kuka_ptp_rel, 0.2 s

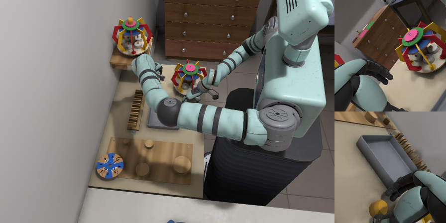R joints 12 41 -51 123 28 -78 68, 329 -128 32, 0 0 -100, 93 36 0, 36, tips 13 15 104, 17 64 105, 4 63 105. L joints 86 20 -81 62 132 -58 -30, 499 -103 211, -2 -3 -100, 5 100 -3, 61, tips 13 -3 105, 18 -76 105, 3 -76 105. Torso joints 316. Base. Camera 243 674 1082, 15 -56 -81, -97 -25 0

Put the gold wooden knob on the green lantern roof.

R: PTP_REL {A1 -0.38, A2 -0.52, A3 -0.49, A4 -2.09, A5 -1.72, A6 2.21, A7 -0.47}
R: GRIP(27.6)
R: SET_thumb({thumb_x 0.0, thumb_y 1.0, thumb_z 0.0})
R: SET_index({index_x 0.0, index_y -1.5, index_z 0.0})
R: SET_middle({middle_x 0.0, middle_y -2.6, middle_z 0.0})
L: GRIP(61.0)
